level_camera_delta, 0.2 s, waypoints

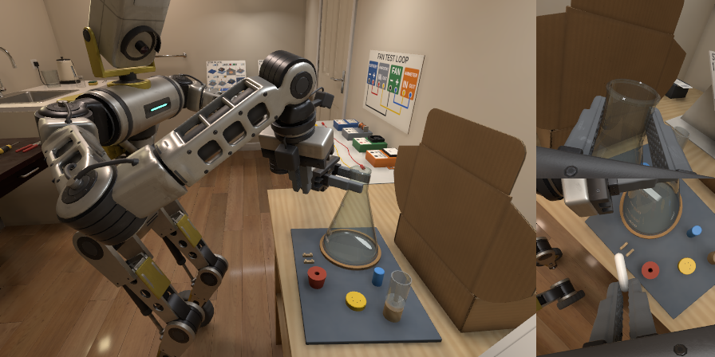R 59 247 465, 16 94 29, 87 0 -49, 8. L 200 290 555, 82 3 -57, -57 0 -82, 42. Camera 489, -1 45 89, 100 2 0

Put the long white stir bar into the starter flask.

R503466506497510502497 L500497500500500500492
